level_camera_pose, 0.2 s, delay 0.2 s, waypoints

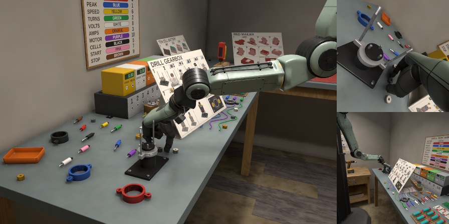R -22 424 854, 9 98 19, -91 0 41, 14, tips 20 32 149, 21 79 150, 8 53 90, -13 48 80. Base. Camera 443, 0 34 94, 100 -1 0
R494606463509598519409500541014t500500500i500500500m500500500r500500500 B500500500

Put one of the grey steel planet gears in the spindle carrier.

R495606463508598520408500540006t500506500i500496500m500500501r499500500
